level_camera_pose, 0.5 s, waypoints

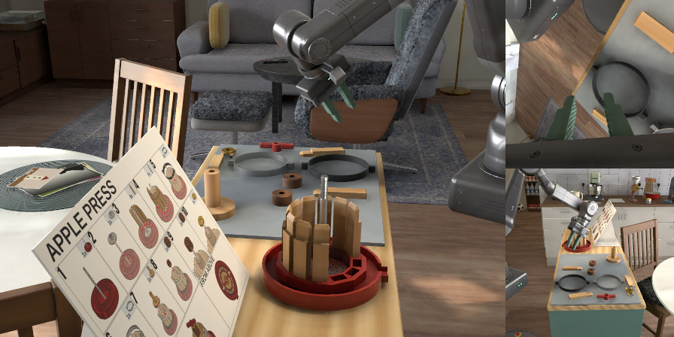R 193 377 1317, 49 79 36, -70 60 -38, 33. Base. Camera 561, 0 36 93, 100 1 0
R548594579549579536430560462033 B500500500

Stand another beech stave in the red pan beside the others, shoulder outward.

R539606573561578512455547424033
